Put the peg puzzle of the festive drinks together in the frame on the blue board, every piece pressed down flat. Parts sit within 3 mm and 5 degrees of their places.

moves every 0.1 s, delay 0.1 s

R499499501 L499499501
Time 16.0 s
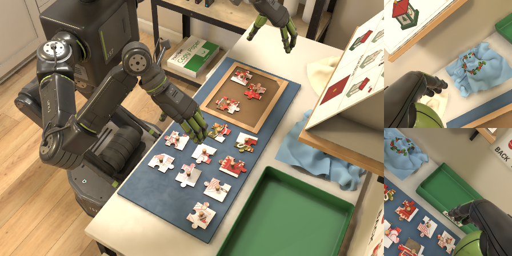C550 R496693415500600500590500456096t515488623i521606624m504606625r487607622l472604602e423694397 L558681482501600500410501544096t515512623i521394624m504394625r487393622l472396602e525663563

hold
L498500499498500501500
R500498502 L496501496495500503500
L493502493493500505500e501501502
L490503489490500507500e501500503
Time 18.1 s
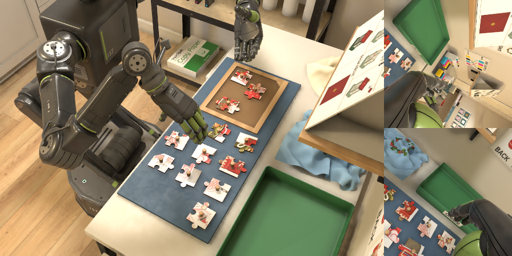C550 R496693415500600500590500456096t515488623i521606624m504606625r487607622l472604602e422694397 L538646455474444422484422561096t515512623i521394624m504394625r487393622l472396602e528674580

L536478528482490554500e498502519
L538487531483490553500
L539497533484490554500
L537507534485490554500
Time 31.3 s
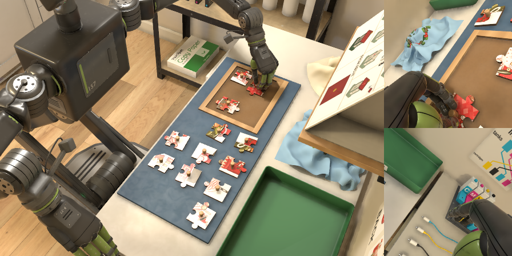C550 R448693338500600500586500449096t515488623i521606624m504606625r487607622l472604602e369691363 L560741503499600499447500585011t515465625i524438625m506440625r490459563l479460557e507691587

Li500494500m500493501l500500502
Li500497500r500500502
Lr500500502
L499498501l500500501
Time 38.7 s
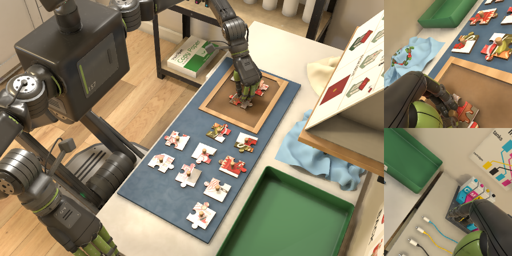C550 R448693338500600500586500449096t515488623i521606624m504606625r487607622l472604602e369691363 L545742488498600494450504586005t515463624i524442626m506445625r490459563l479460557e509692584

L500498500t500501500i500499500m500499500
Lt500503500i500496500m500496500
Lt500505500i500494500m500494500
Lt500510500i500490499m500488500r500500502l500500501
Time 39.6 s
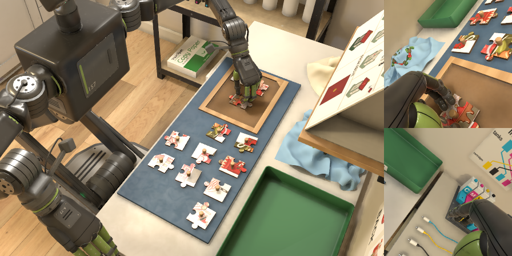C550 R448693338500600500586500449096t515488623i521606624m504606625r487607622l472604602e369691363 L545741488498600494450504586027t515474624i524432625m506433625r490459565l478460559e509692584

L500486501i500501500
L499483503500502500500
L500482508501504500500
L502485519501508500500
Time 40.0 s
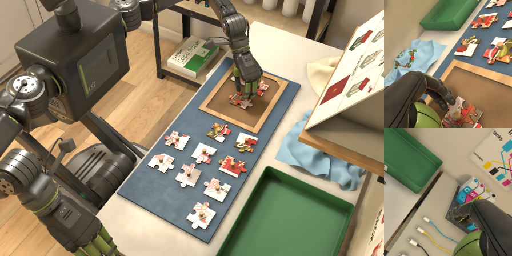C550 R448693338500600500586500449096t515488623i521606624m504606625r487607622l472604602e369691363 L545736489498600494452504587026t515474624i524433625m506433625r490459566l478460559e508691585

L503490530502512500500
L504497539502514499500
L503503543502514499500
L503507541502514499500
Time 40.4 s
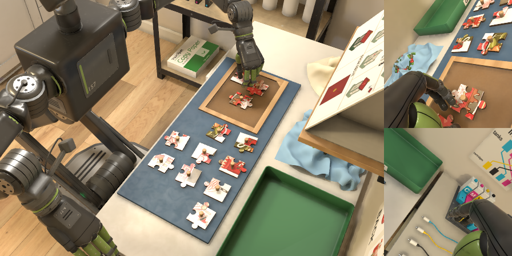C550 R448693338500600500586500449096t515488623i521606624m504606625r487607622l472604602e369691363 L546733502499600497468502595026t515474624i524433625m506433625r490459566l478460559e501691592

L503507535502514499500
L502506523501510499500
L501505511501506499500
L500503504
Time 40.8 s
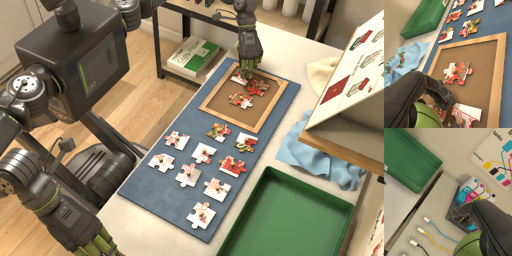C550 R448693338500600500586500449096t515488623i521606624m504606625r487607622l472604602e369691363 L547736515500600499484501599026t515474624i524433625m506433625r490459566l478460559e497691596

L500500501
hold
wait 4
L500499499
hold
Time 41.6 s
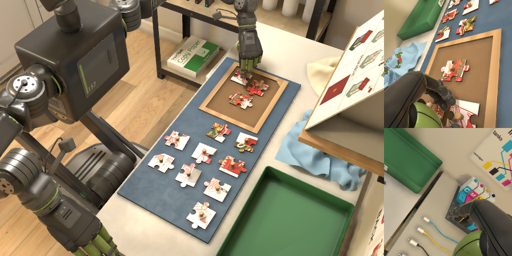C550 R448693338500600500586500449096t515488623i521606624m504606625r487607622l472604602e369691363 L548736516500600500486500599026t515474624i524433625m506433625r490459566l478460559e497691595

hold
hold
L500505500
L500510500
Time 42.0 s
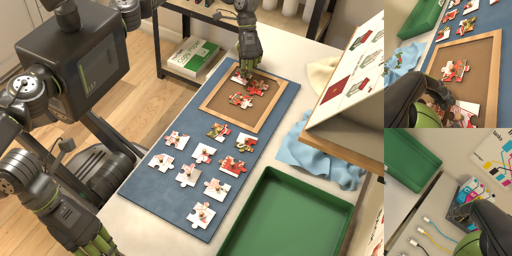C550 R448693338500600500586500449096t515488623i521606624m504606625r487607622l472604602e369691363 L548737515500600500486500599026t515474624i524433625m506433625r490459566l478460559e497691595

L500511501
L500509501t500495500i500504500m500504500
L500506500
L499503500t500495500i500504500m500504500
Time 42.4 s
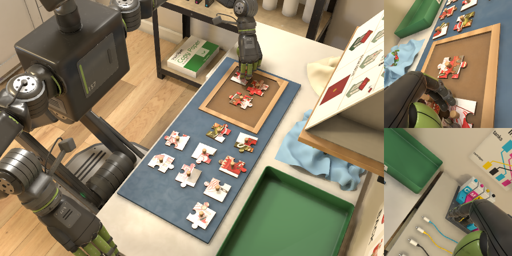C550 R448693338500600500586500449096t515488623i521606624m504606625r487607622l472604602e369691363 L548741515500600500485500599020t515471624i524436625m506436625r490459566l478460559e497692595

L499501500t500496500i500504500m500505500
Lt500496500i500504500
Lt500496500i500505500m500505500
Lt500496500i500505500m500505500
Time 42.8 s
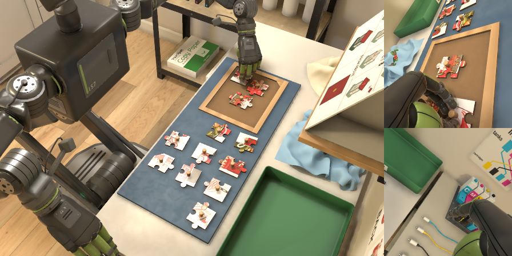C550 R448693338500600500586500449096t515488623i521606624m504606625r487607622l472604602e369691363 L548742515500600500486500599012t515467624i524440625m506440625r490459566l478460559e497692595

Lt500499500i500501500m501500500
Lt500497499i500501499m500501499r500500499l501500499
L500497501r500500498
L500494501t500497499i500502500m500502500r500500497l501500498
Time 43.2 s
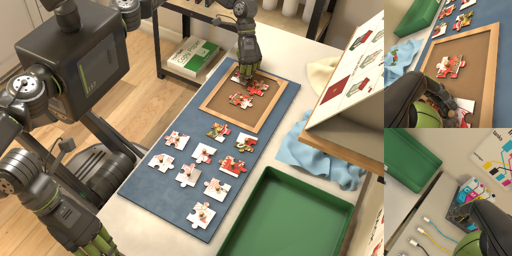C550 R448693338500600500586500449096t515488623i521606624m504606625r487607622l472604602e369691363 L548742515500600500486500599007t515464624i524442625m506442625r490459566l479460559e497692595

L500491500
L500488500
L500488500l500500499
L500490500
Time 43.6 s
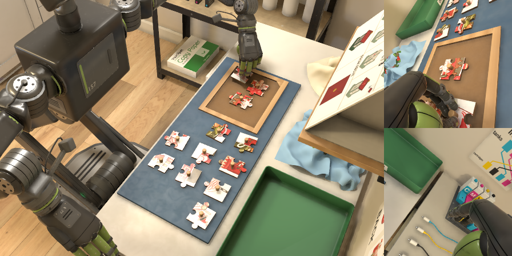C550 R448693338500600500586500449096t515488623i521606624m504606625r487607622l472604602e369691363 L548738515500600500486500599006t515464624i524443626m506443625r490460563l479460557e497691595

L500494500
L500497500
hold
hold
L499496497
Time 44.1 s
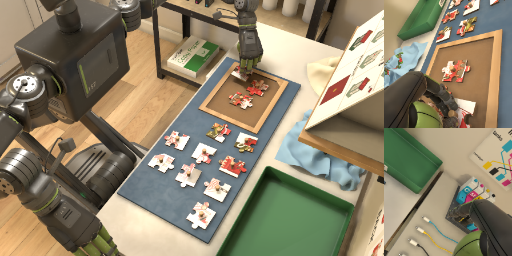C550 R448693338500600500586500449096t515488623i521606624m504606625r487607622l472604602e369691363 L548736515500600500486500599006t515464624i524443626m506443625r490460563l479460556e497691595

L497493492499500500500
L494492480499499500500
Re500500499 L492492468498498500500e513496489
L489492458e518495484
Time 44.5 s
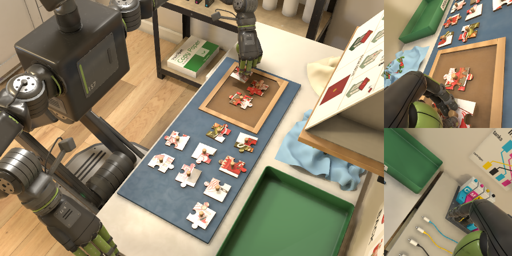C550 R448693338500600500586499448096t515488623i521606624m504606625r487607622l472604602e369691363 L545733507500600498484502599006t515464624i524443626m506443625r490460563l479460556e500691593

Re499499499 L488493454498499500500e521496480
L487497452498498500500e522498476
L487500452497498500500e522498475
Re498497500 L488504457497498500500e519499475
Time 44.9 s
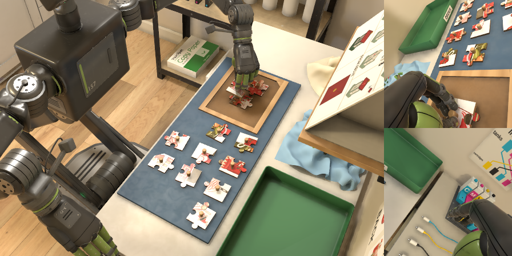C550 R448693338500600500586500448096t515488623i521606624m504606625r487607622l472604602e369692362 L540732486500600495482504598006t515464624i524443626m506443625r490460563l479460556e510689582

L490508464497498500500e516500478
L493511477
L496510489498499499500
L498508497498499499500
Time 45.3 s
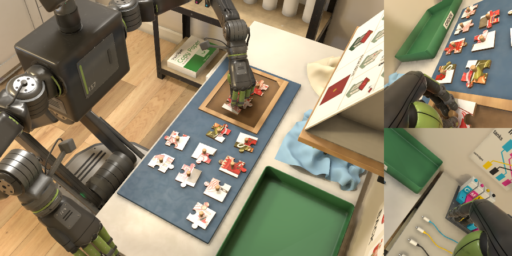C550 R448693338500600500586500448096t515488623i521606624m504606625r487607622l472604602e369691363 L537736475500600493480507598006t515464624i524443626m506443625r490460563l479460556e515690576

L499507500
L500504501499499500500
hold
hold
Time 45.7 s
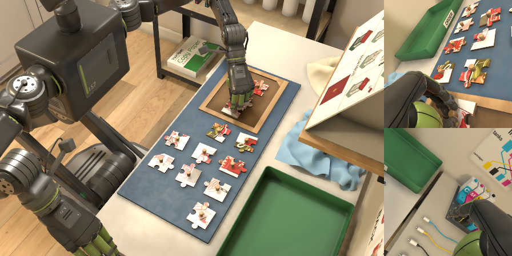C550 R448693338500600500586500449096t515488623i521606624m504606625r487607622l472604602e369691363 L537738474500600491479509597006t515464624i524443626m506443625r490460563l479460556e515691576

hold
hold
L500498502
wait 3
L500501502495501503500
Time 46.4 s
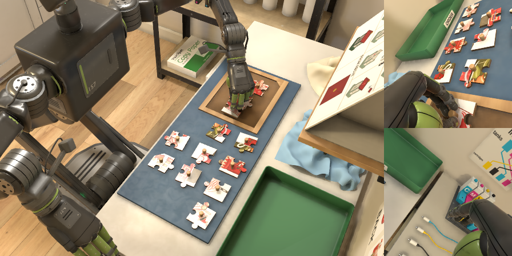C550 R448693338500600500586500449096t515488623i521606624m504606625r487607622l472604602e369691363 L537738475501600491479509597006t515464624i524443626m506443625r490460563l479460556e514691576

L501503504490501505500
L501504504
L500503502497500501500
L500502500
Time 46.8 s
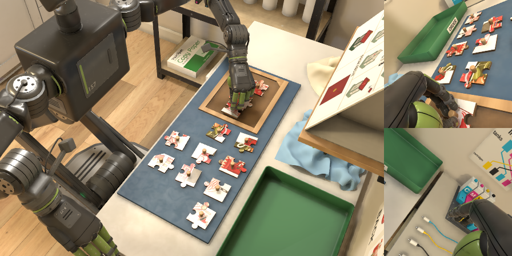C550 R448693338500600500586500449096t515488623i521606624m504606625r487607622l472604602e369691363 L537739475496598482479517596006t515464624i524443626m506443625r490460563l479460556e512693579

L500502501
L500501501
L501500502501499500500
L501500501502499499500
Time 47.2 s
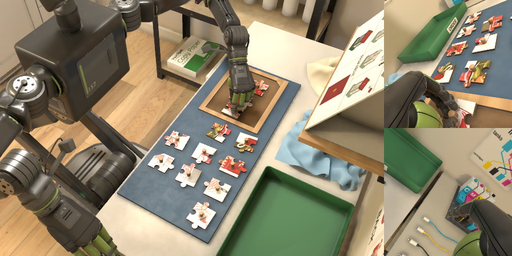C550 R448693338500600500586500448096t515488623i521606624m504606625r487607622l472604602e369691363 L537740476496598482478516596006t515464624i524443626m506443625r490460563l479460556e512693579

L499500500503499498500
L498500499504500497500
L498500499505500497500
L499501499504500497500
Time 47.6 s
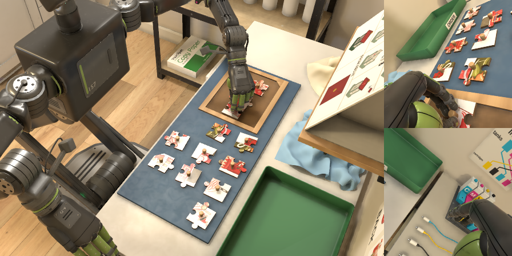C550 R448693338500600500586500448096t515488623i521606624m504606625r487607622l472604602e369691363 L537741475499599488478512597006t515464624i524443626m506443625r490460563l479460556e513692578

L499501499503500498500
hold
hold
hold
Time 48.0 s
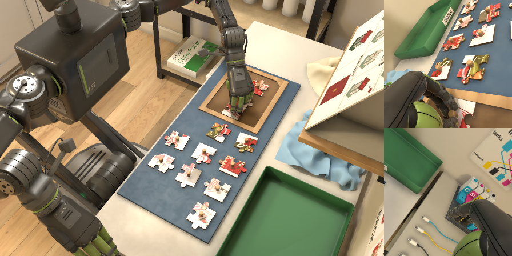C550 R448693338500600500586500449096t515488623i521606624m504606625r487607622l472604602e369691363 L537741475501600491478509597006t515464624i524443626m506443625r490460563l479460556e514692577

L500501501
L500502500t501499500
Li500501500
L499498500t500501500i500499500m500499500
Lt500503500i500496500m500496500
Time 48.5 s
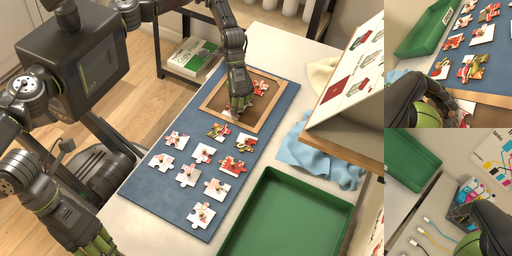C550 R448693338500600500586500449096t515488623i521606624m504606625r487607622l472604602e369691363 L537742475501600491478509597006t515464624i524443626m506444625r490460563l479460556e514692576

L500498501t500505500i500494500m500494500
Lt500509500i500490500m500490500r500500501l500500501
L500499501t500507500i500493500r500500502l500500502
hold
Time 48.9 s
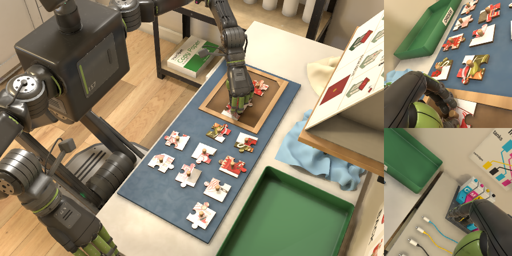C550 R448693338500600500586500449096t515488623i521606624m504606625r487607622l472604602e369691363 L537741475501600491478509597021t515471624i524435626m506436625r490460563l479460557e514692577

Lr500500502l500500502
L500498501
L500493501
L500488501
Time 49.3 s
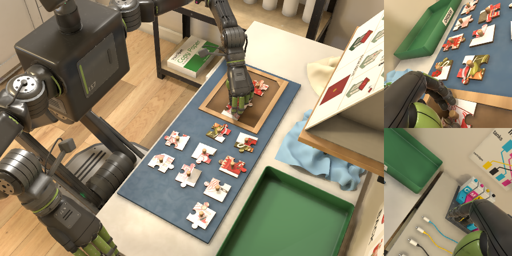C550 R448693338500600500586500449096t515488623i521606624m504606625r487607622l472604602e369691363 L537740475501600491478509597026t515474624i524433626m506432625r490460566l478460559e514692577

L501484503500499500500
L504483506
L511485514501498500500
L518489522503497500500
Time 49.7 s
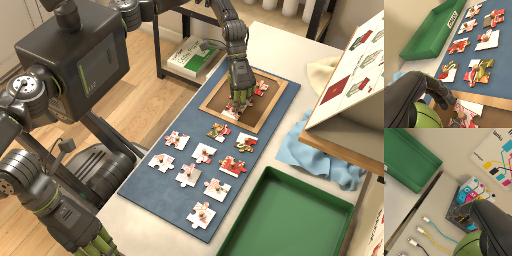C550 R448693338500600500586500449096t515488623i521606624m504606625r487607622l472604602e369691363 L539734478501600491477509597026t515474624i524433626m506432625r490460566l478460559e513690578

L524494529503497501500
L527498533503497501500
L528503534503497501500e491498510
L527505533503496500500
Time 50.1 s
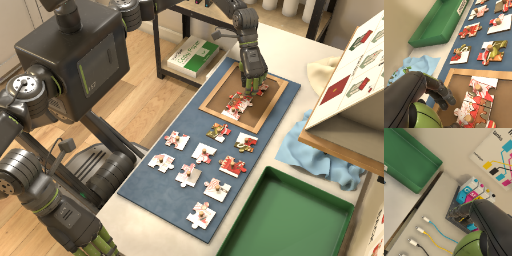C550 R448693338500600500586500449096t515488623i521606624m504606625r487607622l472604602e369691363 L551733491500600496472504596026t515474624i524433626m506432625r490460566l478460559e510690583

L525506530503496500500
L521507525503497501500
L514506517
L507504509501499500500
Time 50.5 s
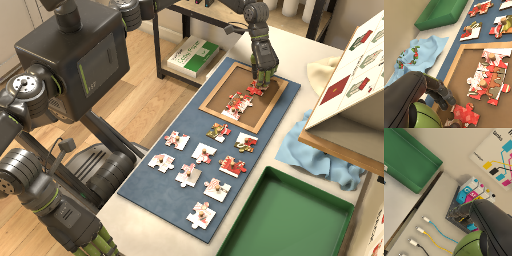C550 R448693338500600500586500449096t515488623i521606624m504606625r487607622l472604602e369691363 L560736502499600499468500595026t515474624i524433626m506432625r490460566l478460559e508690585

L502501504
hold
hold
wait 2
L500503500
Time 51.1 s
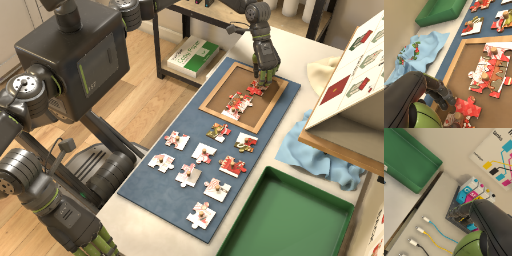C550 R448693338500600500586500448096t515488623i521606624m504606625r487607622l472604602e369691363 L561737503500600500467500594026t515474624i524433626m506432625r490460566l478460559e508690585

L500508500
L500510500
L500509500t500495500i500506500m500505500
L499506500
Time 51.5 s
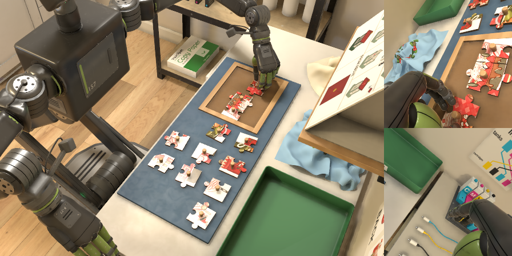C550 R448693338500600500586500449096t515488623i521606624m504606625r487607622l472604602e369691363 L561741502500600500467500595025t515473624i524434626m506433625r490460566l478460559e508691585

L499503500i499506500m500505500
L499501501t500496500i499506500m500505500
Li500506500m500505500
Lt500497500m500505500
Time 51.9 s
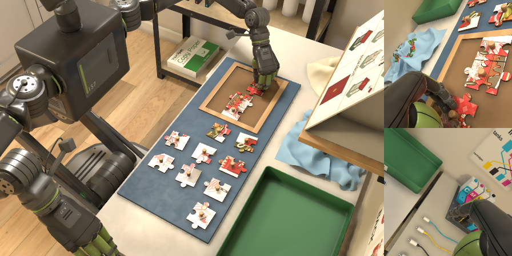C550 R448693338500600500586500449096t515488623i521606624m504606625r487607622l472604602e369691363 L561742502500600500467500594012t515467624i524442626m506440625r490460566l478460559e508692585

Lt500496500m500504500
Lt500496500
L500499500t500499500i500502500m500501500
L500497500t500499499i499503499m500501499r500500499l500500499
L500494500r500500498
